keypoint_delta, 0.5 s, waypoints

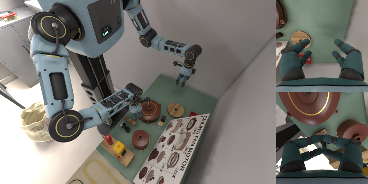R -30 687 359, 1 100 0, 37 0 -93, 0, tips 19 -8 109, 19 8 109, -19 6 108, -19 -6 108. L 286 631 572, 0 100 0, 59 0 81, 60, tips 18 38 131, 19 -39 131, -19 -38 131, -19 38 131. Base. Camera 1583, -2 79 61, 100 2 0

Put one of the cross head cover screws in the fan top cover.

R592422547489499490510499509t500502499i500496497m500498498r500502498 L500500500498501497504500504t500500500i500500500m500501500r500499499 B500500500
